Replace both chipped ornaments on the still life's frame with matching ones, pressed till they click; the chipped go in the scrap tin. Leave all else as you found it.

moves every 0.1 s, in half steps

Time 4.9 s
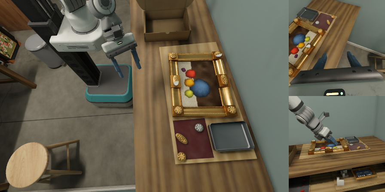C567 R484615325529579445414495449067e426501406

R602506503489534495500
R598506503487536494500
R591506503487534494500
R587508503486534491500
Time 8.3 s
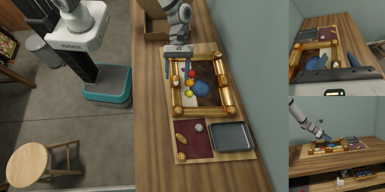C567 R530627324498563422400500502067e468527397

R538500528500492500500 B494495463
R539502529500492500500 B493495461
R538500531500492500500 B493494460
R543500535501492498500 B493493459
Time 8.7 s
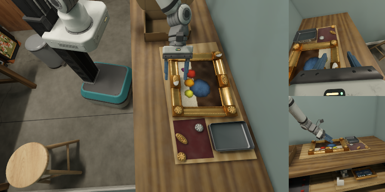C567 R529627323497563422400500503067e466529396

R543500535501492498500 B493493457
R545502536500492500500 B493493457
R544498538500492500500 B493492455
R547500537500490500500 B494491454
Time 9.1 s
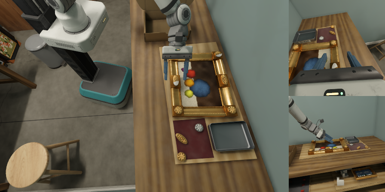C567 R529627323497563422400500503067e465530396

R545500536500490500500 B494491452
R547500537500492500500 B494490452
R549500542500490500500 B494490452
R549498542500490500500 B494489451
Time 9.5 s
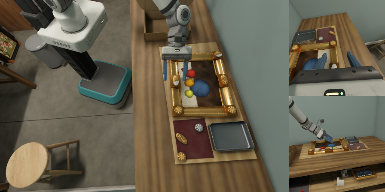C567 R528627322497563422400500504067e463532396

R548502540500490500500 B494489451
R547500542500490500500 B495488449
R548500540500490500500 B495488450
R548500540500492500500 B495487450
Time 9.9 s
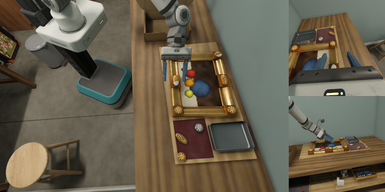C567 R527627322497563422400500504067e461534396

R550500543501490498500 B495487451
R548500544500490500500 B495486451
R547500542500490500500 B494485452
R548500544500490500500 B494485453
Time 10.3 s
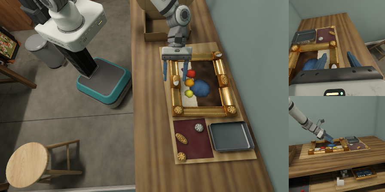C567 R528627322497563422400500504067e460536397

R545500541500490500500 B495484452
R542500537500492500500 B495483453
R542500537500492500500 B495483455
R543500540500490500500 B495482455
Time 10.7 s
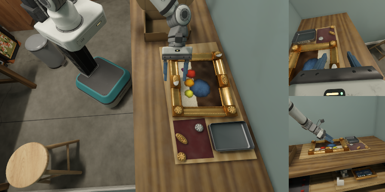C567 R528627322497563422400500504067e459538398

R540500536501490498500 B495481457
R539500536501492498500 B495481458
R538498537500492500500 B496480459
R537500535500492500500 B496480461
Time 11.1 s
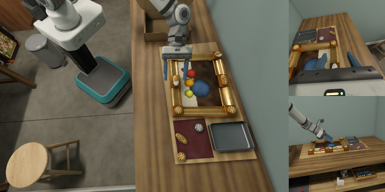C567 R528627323498563422400500503067e458540398

R536502532500492500500 B496479464
R534500536500492500500 B496479465
R531500532500494500500 B497478467
R530502530500494500500 B497477469
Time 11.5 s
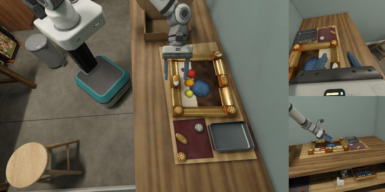C567 R529627323498563422400500503067e458541399

R527500528500494500500 B497477472
R527498528500494500500 B497476475
R524498524500494500500 B498476476
R519500520500494500500 B498475478
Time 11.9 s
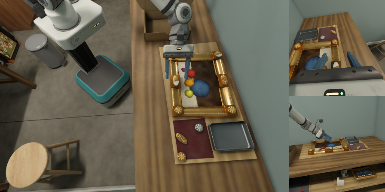C567 R530627324498563422400500502067e458542400

R516502518 B498475481
R516500523500496500500 B499474483
R512498517 B499474485
R510500511500496500500
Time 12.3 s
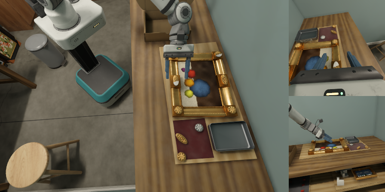C567 R531627325499563422400500502067e458543400

R509500518
R506498516 B501473493
R503498512500498500500 B501473493
R503500512 B502473495
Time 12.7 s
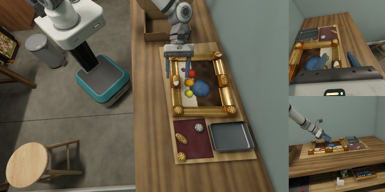C567 R531627325499563422400500501067e458542401

R506500520500498500500 B503472494
R506500520501496498500 B504472496
R510500527500496500500 B504472497
R509498533500496500500 B505471497
